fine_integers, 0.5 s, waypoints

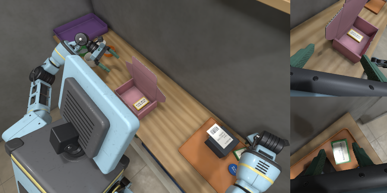R 619 -604 85, 22 -17 -96, -60 -80 0, 63. L 597 270 189, 19 -76 -62, -97 -25 1, 110. Base. Camera 172 -279 890, 42 31 -85, 58 -82 -1
61943,-60357,8453,28670,-9599,4077,6280,59722,27027,18915,19162,-14837,9213,11000,0,0,0

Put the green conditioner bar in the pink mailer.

61943,-60357,2253,28708,-9436,4189,6280,59719,26967,18856,19160,-14814,9202,11000,-9,15,0
